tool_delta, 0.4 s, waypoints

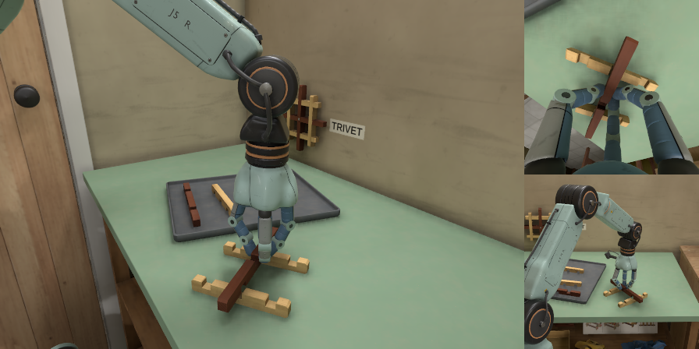R 1 293 437, -4 100 1, 86 4 -50, 7, tips 0 -18 146, 7 5 143, -3 6 145. Camera 332, 0 35 94, 100 0 0

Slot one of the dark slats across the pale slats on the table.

R500500504500500500506t500523488i480487484m521479479
